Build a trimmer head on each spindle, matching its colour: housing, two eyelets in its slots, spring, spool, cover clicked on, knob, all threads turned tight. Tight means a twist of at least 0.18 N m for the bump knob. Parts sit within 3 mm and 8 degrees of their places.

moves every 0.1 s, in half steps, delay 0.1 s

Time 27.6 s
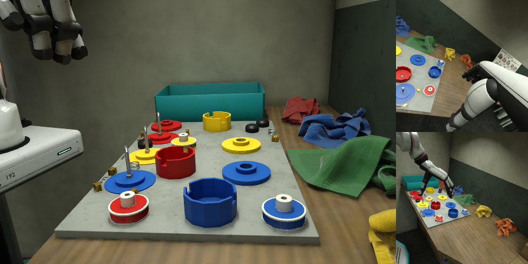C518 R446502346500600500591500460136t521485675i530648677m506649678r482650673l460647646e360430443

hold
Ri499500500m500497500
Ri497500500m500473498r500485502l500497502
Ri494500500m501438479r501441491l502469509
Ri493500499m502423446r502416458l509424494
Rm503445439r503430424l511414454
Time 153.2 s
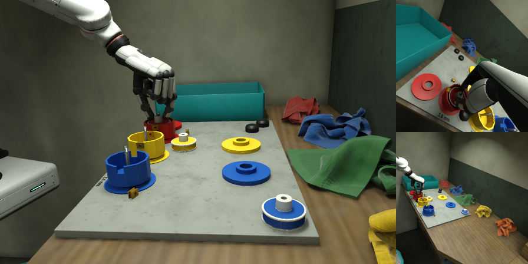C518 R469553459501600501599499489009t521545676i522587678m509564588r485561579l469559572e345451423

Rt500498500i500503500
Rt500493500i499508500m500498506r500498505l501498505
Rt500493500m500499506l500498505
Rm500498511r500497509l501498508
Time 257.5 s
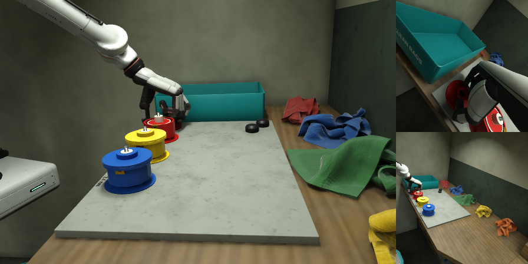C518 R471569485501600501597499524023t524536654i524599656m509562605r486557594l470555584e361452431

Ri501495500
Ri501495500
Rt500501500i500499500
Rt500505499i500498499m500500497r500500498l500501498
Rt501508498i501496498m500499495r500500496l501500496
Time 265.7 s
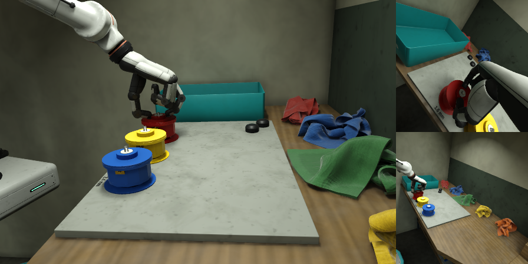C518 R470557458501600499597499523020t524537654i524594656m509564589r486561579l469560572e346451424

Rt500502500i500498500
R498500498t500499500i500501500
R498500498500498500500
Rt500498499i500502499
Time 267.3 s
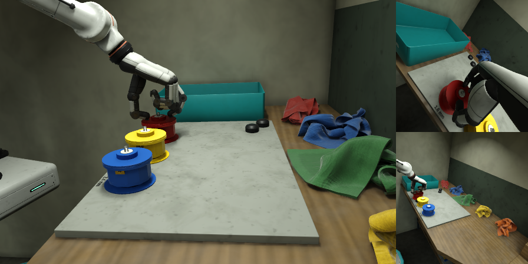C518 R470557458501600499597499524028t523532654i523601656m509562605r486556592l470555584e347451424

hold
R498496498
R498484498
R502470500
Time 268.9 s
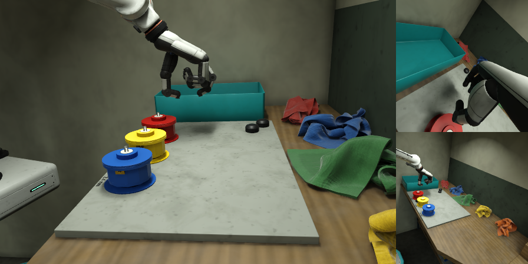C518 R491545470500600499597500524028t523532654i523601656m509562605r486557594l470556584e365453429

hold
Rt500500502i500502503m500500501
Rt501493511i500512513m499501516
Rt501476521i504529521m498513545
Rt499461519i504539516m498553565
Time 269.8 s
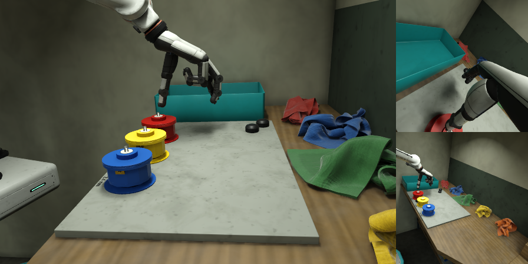C518 R491545470501600499597499524135t522486676i532648677m509638679r486557594l470556584e365453429

hold
Rt500499500
hold
Rt500506502i501500500m500498500
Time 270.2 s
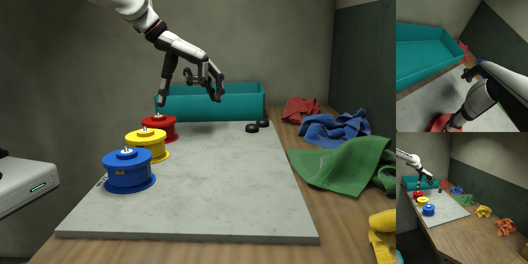C518 R491545470501600499597499524136t522484675i533645678m509649678r486557594l470556584e365452429

R500494500t500513502i501495500m500492500
R504486499t500513501i500491500m500488500
R516484498500504500500t499510500m500488500
R529486493500508500500t499508499m500488500
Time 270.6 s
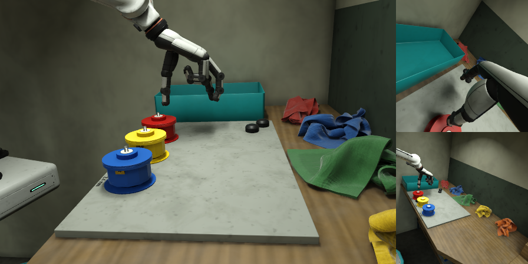C518 R492543470501600499597499524118t522498677i533635680m509639678r486557594l470556584e365453429

R542494494500510500500t500510500i500495499m500488500
R550500494502512500500t500511500i500491500m500488500
R553506492502512500500t500511500i500491500m500488500
R553510492500512498500t500510500i500491500m500488500
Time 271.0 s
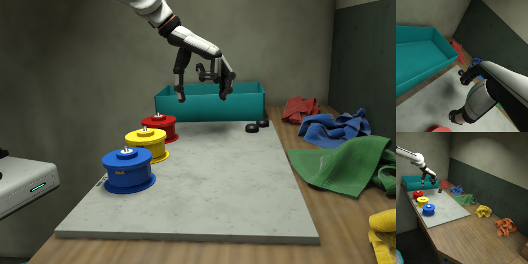C518 R502543469500600500599500516095t521509677i533628679m509624678r486557594l470556584e372454431

R551512492500512498500t500509500i500491500m500488500
R552514494500512498500t500509500i500491500m500488500
R551516492500512498500t500509500i500490500m500488500
R549516492500512498500t500509500i500490500m500495500
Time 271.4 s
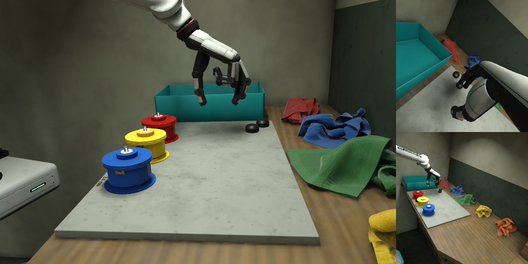C518 R514546468499600500600501507070t521521677i533617679m509609678r486557594l470556584e383459434

R549518492499512496500t500509500i500488500m500495500
R550520494499514496500t500499499i500499499
R550520494502512498500t500503499i500498499m500495499r500500498l500500499
R547520493502512498500t500502500i500496500m500499500r499500500l500500501
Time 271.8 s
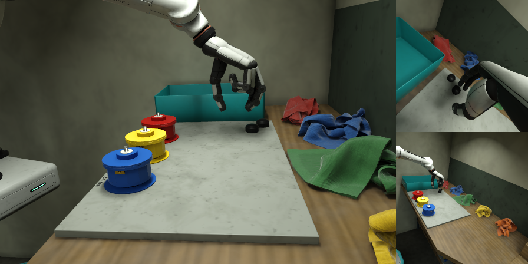C518 R526551466500600500600500497055t521528676i533607678m509602678r486557594l470556584e393464436

R542522494500510498500t500503500i500496500m500499500l501500500
R532520497500508498500t500506499i500495499m500497499r500501498l501500498
R522514497500506498500t500499500i500499500m500501500r500500501l501500500
R512510496t500503500i500498500m500499500r500501500
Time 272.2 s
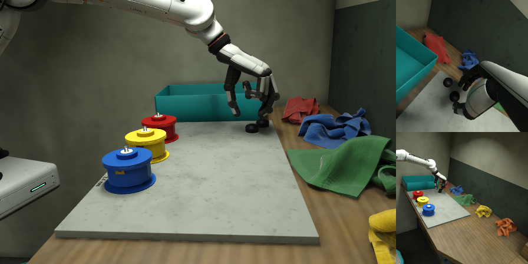C518 R534556465500600501600500490046t521533676i533602677m509599677r486557592l470556583e402471438

R506506499t500498501i500500501m500502501r500500502l500500502
R500502500m500501500
hold
hold
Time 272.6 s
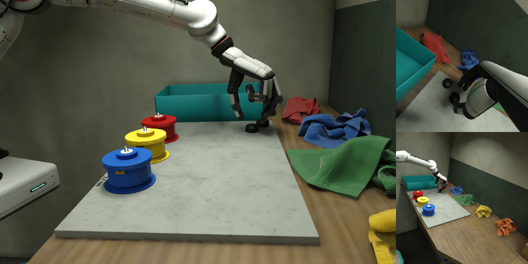C518 R536557465500600501599500489049t521531677i533602678m509601678r486557594l470556585e404472439

hold
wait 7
R498502500
R498508500
R496516501500502498500
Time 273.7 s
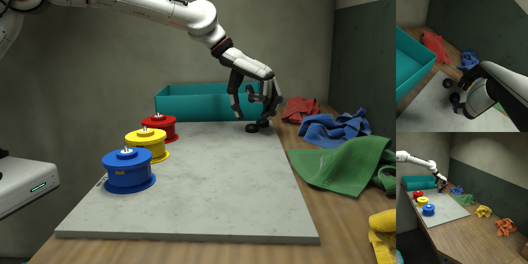C518 R536558465500600501599500490049t521531677i533602678m509601678r486557594l470556585e404472439

R496520499
R498522498
R498522498
R498518498
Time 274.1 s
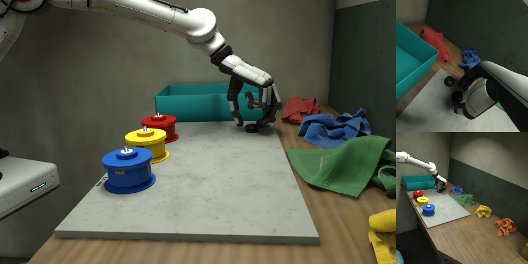C518 R536564465501600501599499489049t521531677i533602678m509601678r486557594l470556585e405473439

R498510498t500503500i500496500m500498500
R498506498500498500500t500505500i500494500m500495500
Rt500505500i500494500
R498500500500500500500t500505500i500494500m500495500
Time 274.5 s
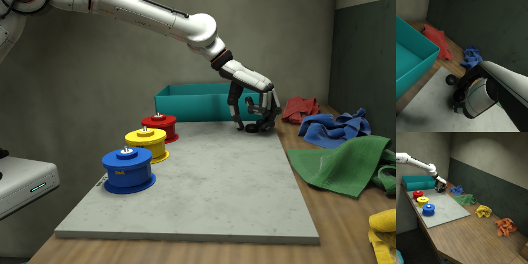C518 R536565465501600501599499489043t521533677i533597678m509598678r486557594l470556585e405474439

Rt500506499i500494499m500495500
R500500498i500494499
Rt500506500i500494500m500495500
Rt500501500i500501500m500495500
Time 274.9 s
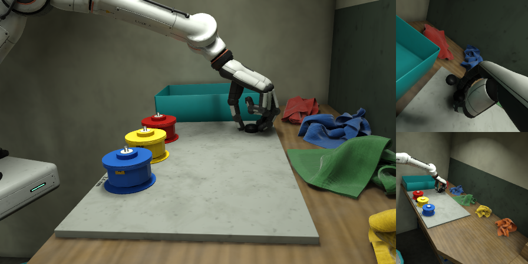C518 R536566465500600501599500489035t521535677i533591678m509593678r486557594l470556585e405474439

Rt500502500i500501500m500499500
Rt501507498i500498499m500499499r500500498l500500498
Rt501512497i500495499m500497498r500500496l501500496
R498498498t501515497i499494499m500495498r500500496
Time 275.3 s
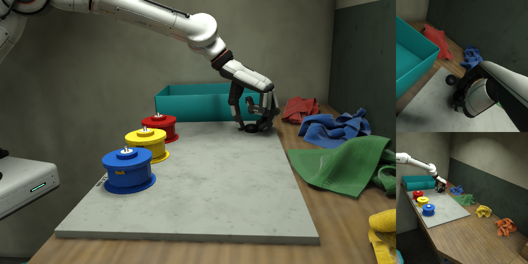C518 R536566465500600501599500489034t522536677i534590678m509592678r486557593l470556584e405474439

R498486498t501513497r500500496l501501496
R494472499t500513497i499494498m500494498r500500496l501501496
R477456497500496498500r500500496
R459448496500492500500r500501496l500501497
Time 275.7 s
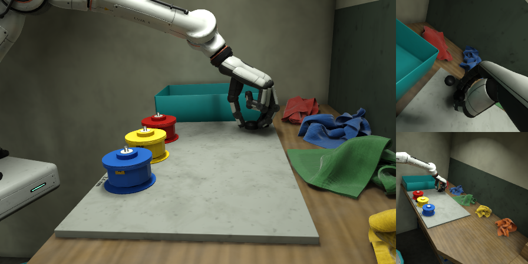C518 R534561465501600500600499490032t521538676i534590678m509592678r486557587l470557578e402471438

R436446494500486500500r500501496l500501497
R420450492500482500500
R410458492500480502500r499501496l500501497
R408466492500480502500
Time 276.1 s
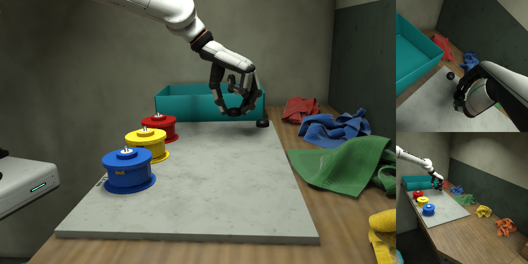C518 R521551464502600500600498501032t521538676i534590678m509592678r486558583l470558575e391463435

R407470490500480502500
R403472491501478504500r500502498l500501498
R403478491501478504500
R403482489501478504500
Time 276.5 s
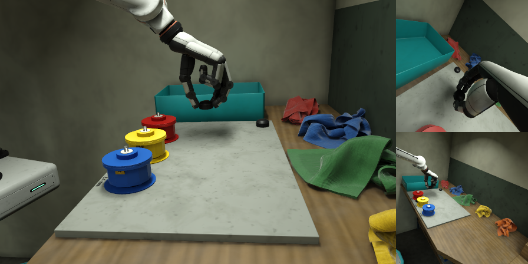C518 R500545462502600500599498517032t521538676i534590678m509592678r486559580l469559573e373455430

R403484489501478504500r499502499
R405488490501478504500
R414494493501480504500
R426500493501484504500
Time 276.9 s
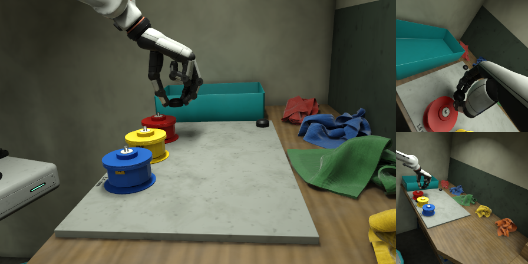C518 R478543460502600500594498534032t521538676i534590678m509592678r485561579l469560572e350451425

R446504494501488504500
R465508495501492504500
R483508497
R491504497500498502500
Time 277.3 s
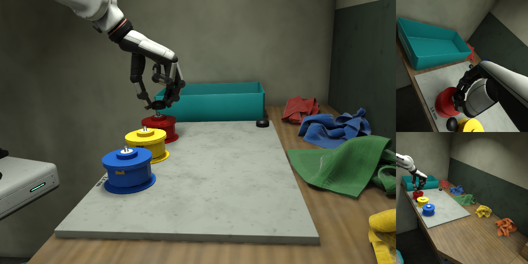C518 R470544460501600501592499540032t521538676i534590678m509592678r485561579l469560572e343451424

R498500498
hold
hold
hold
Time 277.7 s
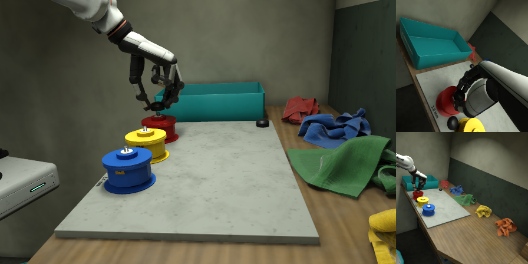C518 R469545459501600500592499540032t521538676i534590678m509592678r485561579l469560572e343451424

hold
hold
R498500498
hold
R500500498
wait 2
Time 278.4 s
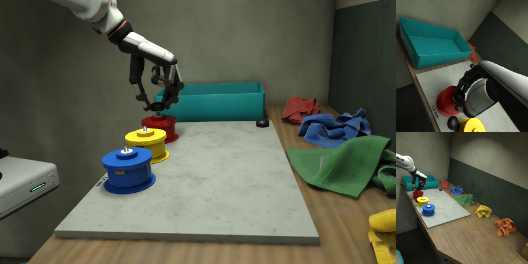C518 R469545459501600500592499540032t521538676i534590678m509592678r485561579l469560572e344451424

hold
Rt502512498m499493498
hold
hold
R498500498
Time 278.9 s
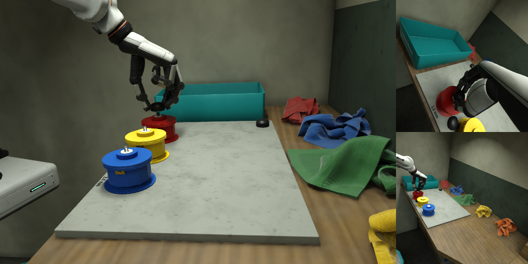C518 R469545459501600501592499540032t522537677i534590678m508591678r485561579l469560572e344451424

R498504498
R498506498
R498508498
R498506498t500513497
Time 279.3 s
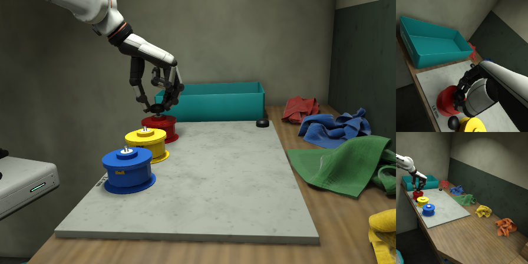C518 R469546459501600500592499540032t522537677i534590678m508591678r485561579l469560572e344451424

R498504498
hold
hold
R498500498
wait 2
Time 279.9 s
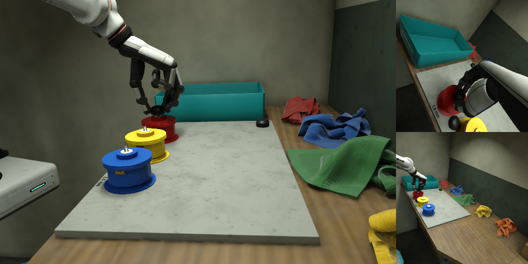C518 R469547459501600501592499540032t522537677i534590678m508591678r485561579l469560572e344451424

hold
R498502498t500515496i499493498m500493497
R498504498500504500500
R498504498500516500500
R498500498500530500500t500514497m500492497
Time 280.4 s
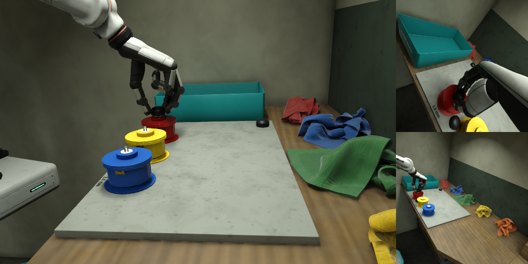C518 R469548459501600501593499538031t521538676i534590678m509592678r485561579l469560572e344451424

R498500498500538500500
R498498498500538500500
R500498498500536500500
R500500498498540500500
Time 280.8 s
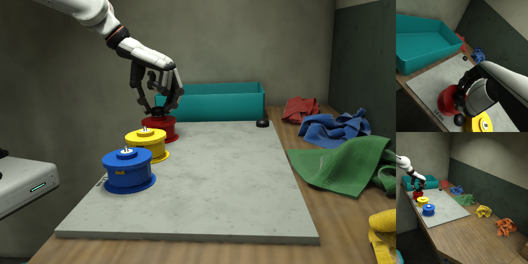C518 R469548459500600501599499511031t520539676i534590678m509592678r485561579l469560572e343451423

R498500498498546500500
R500500498498548500500
R500498498498548500500
R500498498498558500500
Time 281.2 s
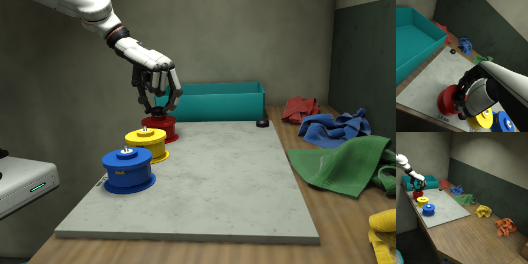C518 R469548459500600501597500477031t521538676i534590678m509592678r485561579l469560572e345451423

R500498498498578500500
R500500498498592500500
R500500498498598500500
R499498496498602500500t502514497
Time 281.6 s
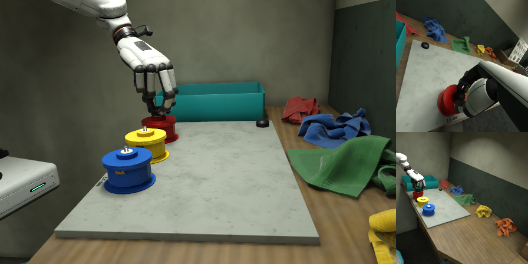C518 R469548459502600501559500420031t521538676i534590678m509592678r485561579l469560572e360452432

R499498496500602502500
R499500496501602504500
R499500496501604504500
R499500496500604502500
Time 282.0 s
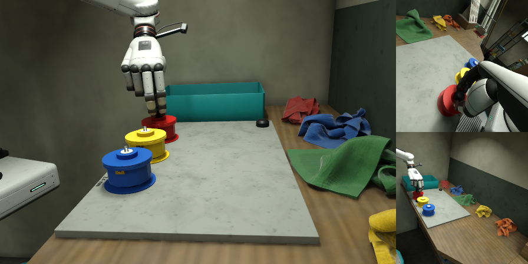C518 R469548459502600500495500400031t521538677i534590678m509591678r485561579l469560572e375457441

R499500496500604502500
R497500496501604504500
R497500496503604504500
R498500498504602501500
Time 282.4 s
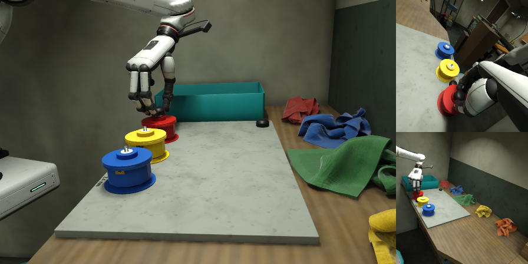C518 R469548458501600498425500434031t521538677i534589678m509591678r485561579l469560572e394467445

R498498498504596501500
R497498496504590501500t502513497i499494499
R497498496504586501500t501506499i499497500m500497499
R498498498504580499500t500499500i500501500m500501500
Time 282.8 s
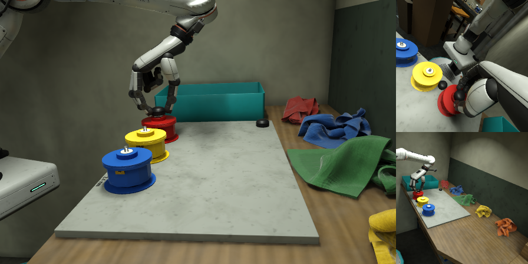C518 R469548458500600498400500508032t520537677i534589678m509591678r485561579l469560572e403472438

R498498498504572499500
R498498498504546497500t500499500i500502500m500502500
R500498498t501498500i500503500m500502500
Rt501496500i500504500m500504500
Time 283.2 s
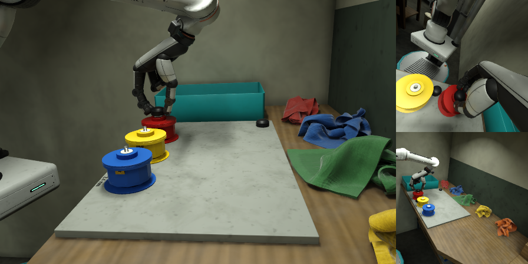C518 R469548458500600498409500542035t520536677i534591678m509594678r485561579l469560572e401469434

Rt501493500i500509500m500508500r500498506l501498505
R498498498502500500500t500496500i500508500r500498505
Rt500499500i500506500r500497510l501497508
Rr500499506l500499505
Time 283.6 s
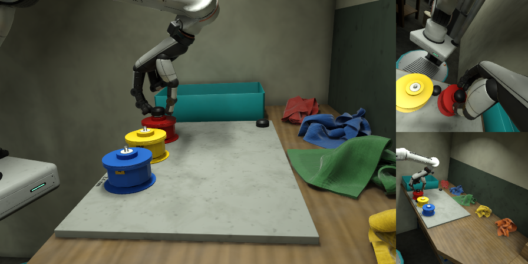C518 R469548458500600500409500542049t521530677i534600678m509601678r485559584l469557576e401469433

Ri500501500r500500505l500500504
R498496498500492500500r500500503l501500502
R498496498500462500500r500500503l501500502
R500498500500434500500l501500502
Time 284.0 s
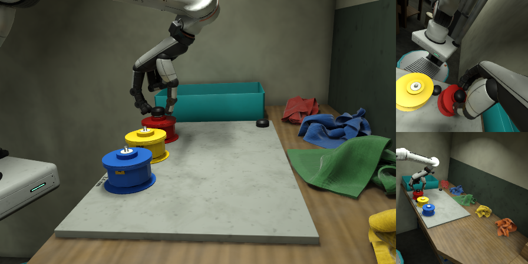C518 R469548458500600500407500536050t521531677i534602678m509602678r486558591l469556582e401469433

R500500502500420500500r500499502l501500502
R498500502500414500500
R498500500498408500500r500499501l501499501
R498500500496402499500
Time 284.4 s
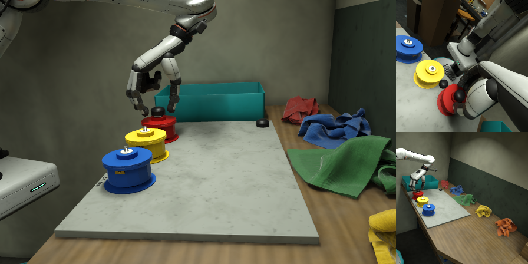C518 R469548458500600501403501475050t521531677i534602678m509602678r486557593l470556584e402471440

R498500500496398499500
R498496500498398500500
R498496500498396500500
R498496500498396498500
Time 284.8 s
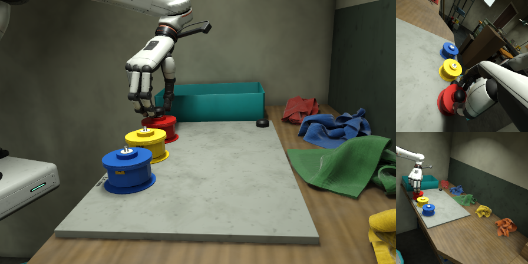C518 R470548458500600501447501415050t521531677i534602678m509602678r486557594l470555584e393466445

R496496501498394498500
R498496500498398498500
R498498500500396498500
R496498503502400498500
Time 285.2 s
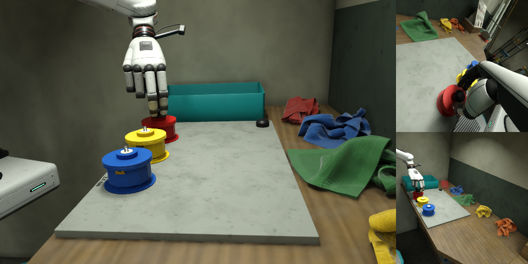C518 R470548459500600500523500403050t521531677i534602678m509602678r486557594l470555584e374456440

R496496501502400498500t500504500i500497500m500497500
R498496500502402498500t500506500i500496500m500495500
R498496500501408496500i500496500m500495500
R496496501501446496500t500505500i500496500m500495500
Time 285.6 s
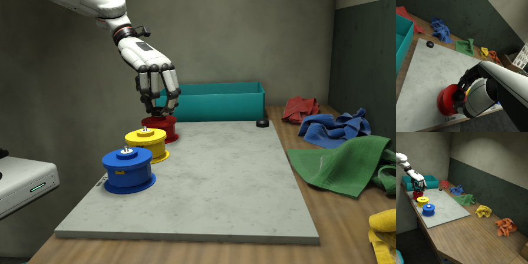C518 R469548459499600500584501445042t521535677i534599678m509598678r486557594l470555584e355451428

R498496498501480496500t500505500i500496500m500495500
Rt500499500i500496500m500495500
Ri500496500m500495500
R500498498502508500500i500496500m500500499
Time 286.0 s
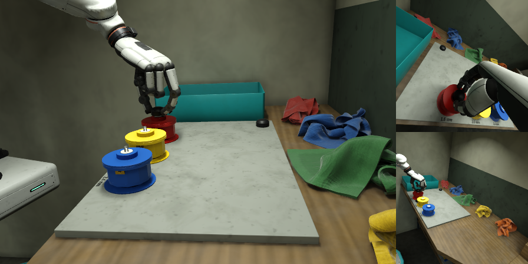C518 R469548459501600500592499460036t521536677i534594678m509593678r486557594l470555584e349451425

R498500498502542500500i500496500m500501499
R498500498500578500500i500495500m500501500
R500500500498596500500t500505499i499499500m500498500
R500500500498600502500t501511498i499497499m500495499r500501497l500500498
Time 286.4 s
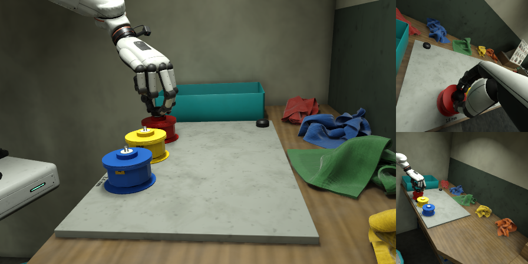C518 R469548459502600501569500428035t521535677i534591678m509593678r486557594l470555584e355451428

R498502498500602502500t501516497i498495498m500493498r500500496l501500496
R497502496500604502500t502515497i499493498m500493498r500500496
R497502496498604502500t501515497i499492498m500492498r500500496l501501496
R498502498499604504500r500500496l501501496
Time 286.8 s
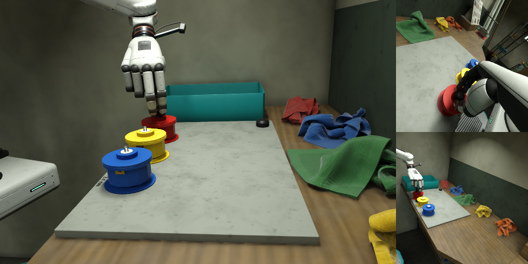C518 R469548459502600501498501400031t521538677i534590678m509591678r486557589l470556581e374456440

R498502498501602504500r500501496
R498502498502604502500r500501496l500501497
R498502498502604502500r500501496l500501497
R498502498502604502500
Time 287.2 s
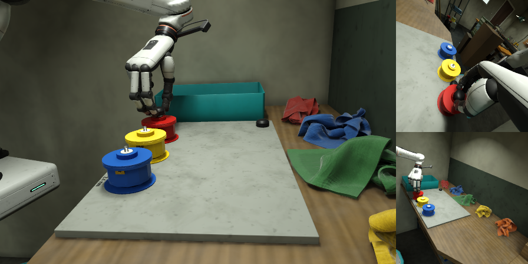C518 R469548458502600499429501430031t521538677i534590678m509591678r486558584l470557576e393466445

R498502498502600502500t502515496m500492497r500501497l500501497
R498502498502594502500
R498500498502588502500t501508499i499496499m500496499l500500499
R498500498502584502500t500500501i500499500m500500501r500499501l500499502
